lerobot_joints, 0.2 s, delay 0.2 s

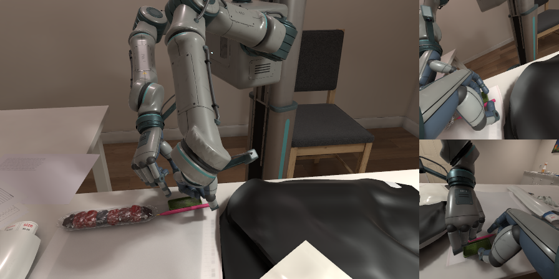R joints 97 -20 62 60 113 19 -144, 446 378 51, -34 45 -82, 75 66 5, 21, tips 15 20 122, 15 75 123, 6 36 87, -9 32 78, -18 33 70. L joints 113 7 -51 86 -161 112 -22, 385 430 23, -18 3 -98, 11 99 1, 5, tips 18 -30 104, 18 -65 105, 6 -36 87, -8 -31 78, -18 -32 70. Torso joints 695. Camera 610 890 462, -39 -78 -49, -89 45 0
{"right_j1.pos": 96.9, "right_j2.pos": -20.4, "right_j3.pos": 61.6, "right_j4.pos": 60.5, "right_j5.pos": 112.6, "right_j6.pos": 18.6, "right_j7.pos": -144.2, "right_grip.pos": 22, "right_thumb_x.pos": 15.2, "right_thumb_y.pos": 19.9, "right_thumb_z.pos": 122.2, "right_index_x.pos": 14.9, "right_index_y.pos": 75.1, "right_index_z.pos": 123.1, "right_middle_x.pos": 6.4, "right_middle_y.pos": 36.3, "right_middle_z.pos": 86.6, "right_ring_x.pos": -8.7, "right_ring_y.pos": 31.7, "right_ring_z.pos": 78.0, "right_little_x.pos": -18.3, "right_little_y.pos": 32.7, "right_little_z.pos": 69.8, "left_j1.pos": 113.4, "left_j2.pos": 6.5, "left_j3.pos": -50.8, "left_j4.pos": 85.6, "left_j5.pos": -161.3, "left_j6.pos": 112.5, "left_j7.pos": -21.8, "left_grip.pos": 5, "left_thumb_x.pos": 17.6, "left_thumb_y.pos": -30.4, "left_thumb_z.pos": 103.8, "left_index_x.pos": 17.9, "left_index_y.pos": -64.7, "left_index_z.pos": 104.7, "left_middle_x.pos": 6.0, "left_middle_y.pos": -36.0, "left_middle_z.pos": 86.8, "left_ring_x.pos": -8.5, "left_ring_y.pos": -31.3, "left_ring_z.pos": 78.4, "left_little_x.pos": -18.4, "left_little_y.pos": -32.0, "left_little_z.pos": 70.4, "t1.pos": 694.9}

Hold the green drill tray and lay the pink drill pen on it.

{"right_j1.pos": 97.0, "right_j2.pos": -20.0, "right_j3.pos": 61.9, "right_j4.pos": 60.6, "right_j5.pos": 112.6, "right_j6.pos": 19.3, "right_j7.pos": -144.7, "right_grip.pos": 23, "right_thumb_x.pos": 15.2, "right_thumb_y.pos": 19.3, "right_thumb_z.pos": 122.0, "right_index_x.pos": 14.7, "right_index_y.pos": 75.1, "right_index_z.pos": 123.0, "right_middle_x.pos": 6.5, "right_middle_y.pos": 35.9, "right_middle_z.pos": 86.8, "right_ring_x.pos": -8.7, "right_ring_y.pos": 31.5, "right_ring_z.pos": 77.6, "right_little_x.pos": -18.0, "right_little_y.pos": 32.9, "right_little_z.pos": 70.4, "left_j1.pos": 112.1, "left_j2.pos": 6.4, "left_j3.pos": -50.1, "left_j4.pos": 85.1, "left_j5.pos": -159.9, "left_j6.pos": 111.6, "left_j7.pos": -21.3, "left_grip.pos": 6, "left_thumb_x.pos": 17.5, "left_thumb_y.pos": -30.2, "left_thumb_z.pos": 103.9, "left_index_x.pos": 17.4, "left_index_y.pos": -65.0, "left_index_z.pos": 104.8, "left_middle_x.pos": 5.8, "left_middle_y.pos": -36.0, "left_middle_z.pos": 86.8, "left_ring_x.pos": -8.5, "left_ring_y.pos": -31.3, "left_ring_z.pos": 78.3, "left_little_x.pos": -18.0, "left_little_y.pos": -32.1, "left_little_z.pos": 70.7, "t1.pos": 694.9}
